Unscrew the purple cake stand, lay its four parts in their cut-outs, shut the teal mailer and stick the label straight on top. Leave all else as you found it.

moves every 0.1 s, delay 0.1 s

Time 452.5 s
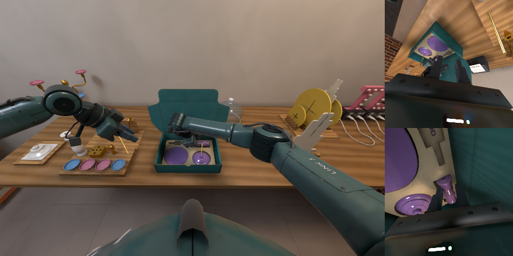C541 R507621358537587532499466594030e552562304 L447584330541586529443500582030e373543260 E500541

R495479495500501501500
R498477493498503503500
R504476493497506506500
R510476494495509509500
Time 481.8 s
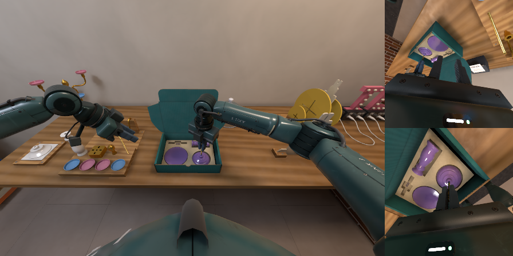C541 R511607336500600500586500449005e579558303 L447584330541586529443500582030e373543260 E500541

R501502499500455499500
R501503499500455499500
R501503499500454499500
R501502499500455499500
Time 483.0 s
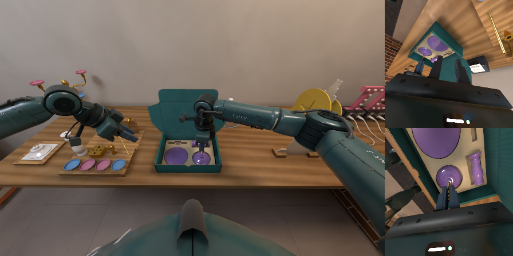C541 R511607336500600500504500600005e579551304 L447584330541586529443500582030e373543260 E500541

R501503501501455499500
R501503501501455499500
R501502501501455499500
R501502501501455499500
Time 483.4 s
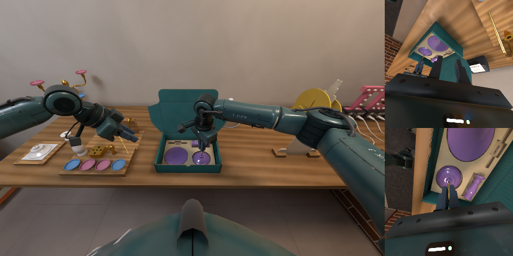C541 R511607335500600500440500580005e579550305 L447584330541586529443500582030e373543261 E500541

R501503501501454499500
R501503501501454499500
R500503502501455500500
R500502502501454500500
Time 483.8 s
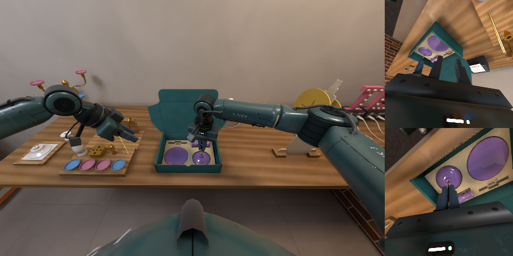C541 R511607335500600500403500523005e580548305 L447584330541586529443500582030e373543261 E500541

R500502501501455500500
R500502501501455499500
R500503501501455499500
R500503501500454500500
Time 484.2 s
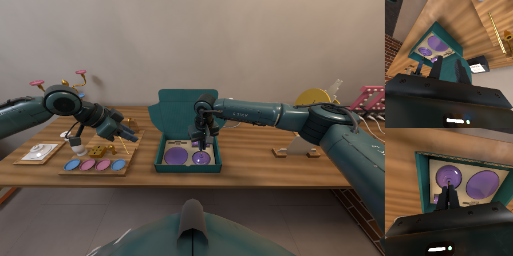C541 R511607336500600500410500456005e580547305 L447584330541586529443500582030e373543260 E500541

R500502500500456500500
R499502500501472500500
R499502500501490500500
hold
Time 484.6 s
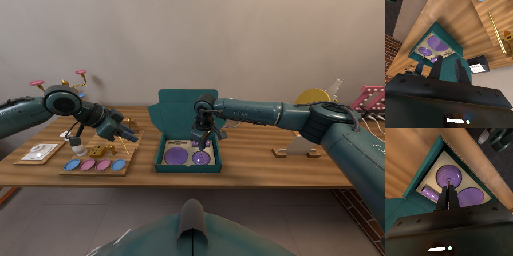C541 R511607336500600500443500418005e580546305 L447584330541586529443500582030e373543260 E500541

R500503500500500500500
hold
R500500500500500500500
hold
hold
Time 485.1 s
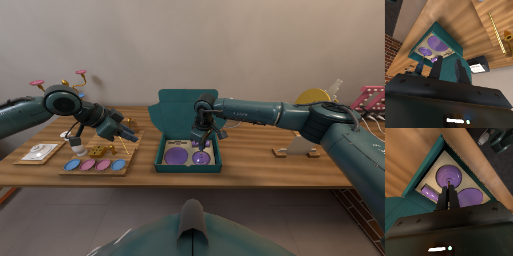C541 R511607336500600500444500417005e579546305 L447584330541586529443500582030e373543260 E500541

hold
R500501500500501500510
R500502500500505500508
R500501500500525500500
R500499500500547500500
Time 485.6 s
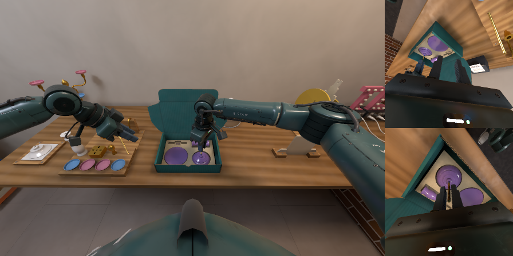C541 R511608336500600500442500419013e579546305 L447584330541586529443500582030e373543260 E500541

R500497500500556500500
R500497500500558500500
R499497499500559501500
R499497499500559501500
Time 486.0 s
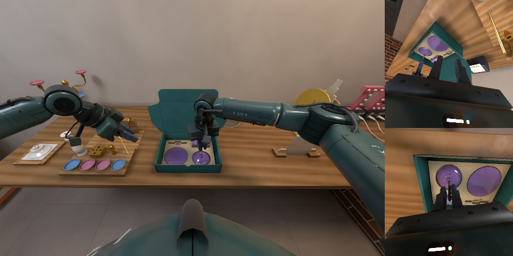C541 R511607336500600500401500484013e579547305 L447584330541586529443500582030e373543260 E500541

R500497500500559500500
R500497500500559500500
R500497500500559500500
R500497500500559501500
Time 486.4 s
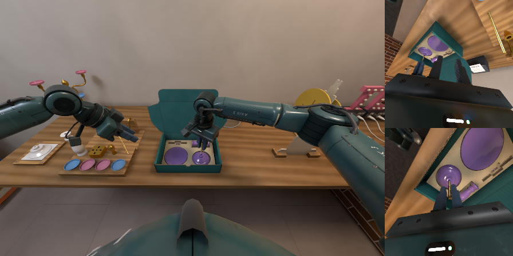C541 R511605336500600500425500566013e579548305 L447584330541586529443500582030e373543260 E500541

R500497500500559501500
R501497500500559500500
R500498500500559500500
R499498500500559500500
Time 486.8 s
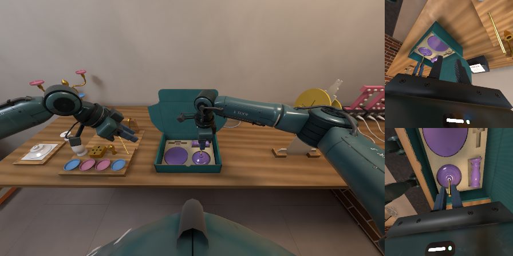C541 R511604336500600500506500600013e580549305 L447584330541586529443500582030e373543260 E500541

R500497500500558500500
R500497500500559500500
R500498500500559501500
R500500500500559501500
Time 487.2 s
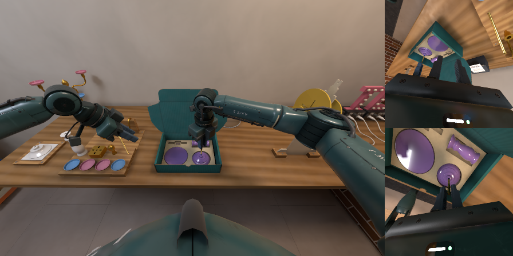C541 R511603336500600500581500558013e579550304 L447584330541586529443500582030e373543260 E500541

R500501500500559500500
R500500500500558500500
R500500500500558500500
R500500500500559500500
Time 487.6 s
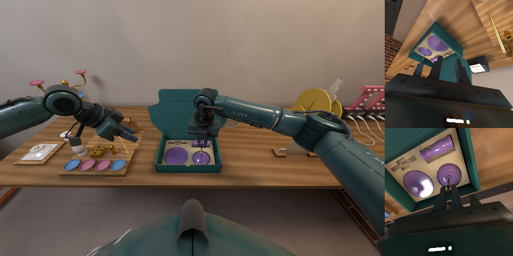C541 R511603336500600500596500473013e579553304 L447584330541586529442500582030e373543260 E500541

R500500500500559500500
R500500500500558500500
R500500500500559501500
R500500500500555501500
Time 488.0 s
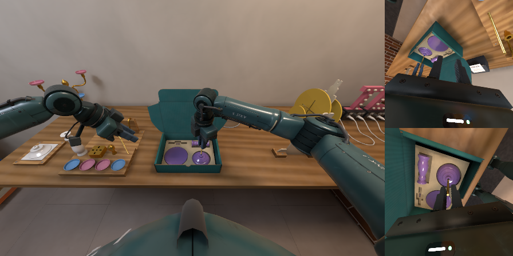C541 R511603336500600500540500408013e578555304 L447584330541586529443500582030e373543260 E500541

R500500500500534500500
R500500500500512500487
hold
hold
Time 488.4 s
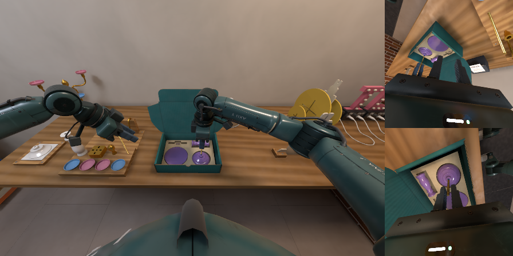C541 R511603336500600500488500401009e578557303 L447584330541586529443500582030e373543260 E500541

hold
hold
hold
R500501500500489500500
R500502500500471499500
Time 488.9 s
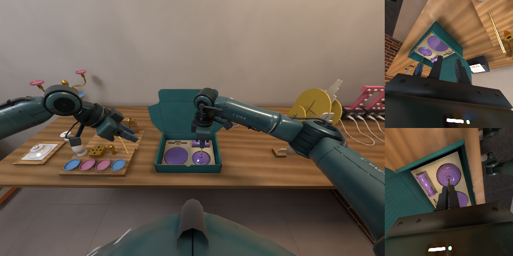C541 R511603336500600500490500400004e578557303 L447584330541586529443500582030e373543260 E500541

R500502500500458499500
R500502500500454499500
R500502500500454500500
R501502499500453500500
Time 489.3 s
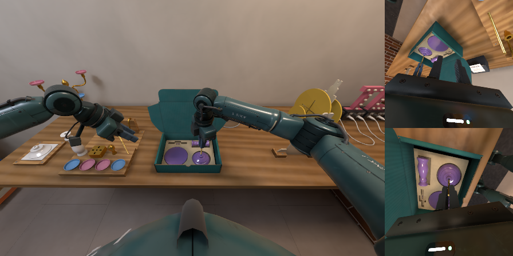C541 R511603336500600500549500413004e578555304 L447584330541586529443500582030e373543260 E500541

R500502499500453499500
R500502499500454499500
R500502500500454500500
R501502499500453500500
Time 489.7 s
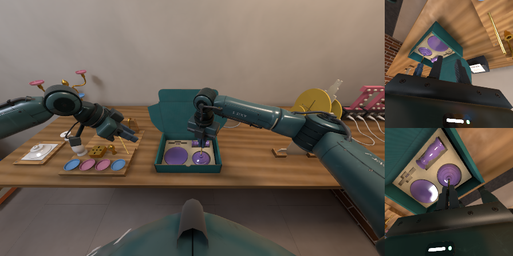C541 R511603336500600500594500465004e579553304 L447584330541586529443500582030e373543260 E500541

R501502499500454499500
R500502500500453499500
R500502500500453499500
R501502499500453500500
